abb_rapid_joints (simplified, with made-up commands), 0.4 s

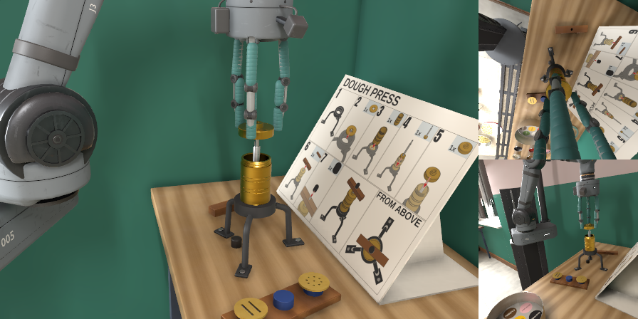R joints 7 -60 16 90 -26 89 -150, 427 253 231, 0 0 -100, 7 100 0, 58. Torso joints 710. Base. Camera 525 -483 438, -16 93 -34, 98 17 1
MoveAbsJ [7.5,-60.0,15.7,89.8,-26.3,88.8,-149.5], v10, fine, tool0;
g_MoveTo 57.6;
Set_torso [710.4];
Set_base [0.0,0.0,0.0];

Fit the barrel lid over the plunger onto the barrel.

MoveAbsJ [9.4,-62.0,17.7,94.2,-23.0,80.5,-146.4], v80, fine, tool0;
g_MoveTo 51.7;
